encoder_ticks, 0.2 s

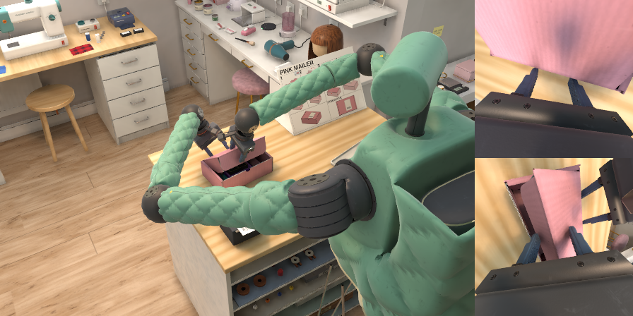R joints 89 17 -104 104 62 -75 -2, 742 123 138, 37 3 -93, 92 9 37, 57. L joints 62 33 -67 77 92 -87 -140, 866 140 63, -24 -40 -89, -9 92 -39, 60. Torso joints 749. Base. Camera -520 751 1251, 70 -35 -63, -48 -88 -4
3056,2245,868,3236,2754,1196,2027,57,2749,2422,1288,2921,3099,1063,459,60,749,0,0,2048

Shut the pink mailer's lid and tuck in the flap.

3044,2245,852,3251,2698,1199,2060,54,2748,2422,1288,2923,3100,1063,462,60,749,0,0,2048
